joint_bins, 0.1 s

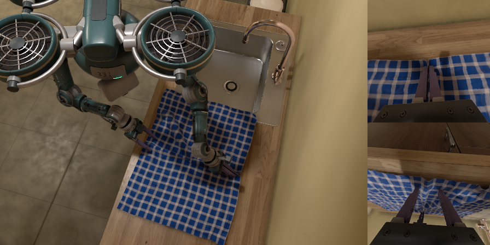R joints 18 5 -61 97 21 -66 -7, 264 119 32, 22 54 -82, -94 35 -2, 51. L joints 37 32 -38 49 5 -68 -91, 417 461 16, 20 61 -76, 95 -31 0, 3. Torso joints 716. Camera 873 231 1458, -44 2 -90, 5 100 0

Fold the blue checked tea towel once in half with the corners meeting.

127 127 127 125 127 131 128 189 128 128 128 128 128 128 128 16 128
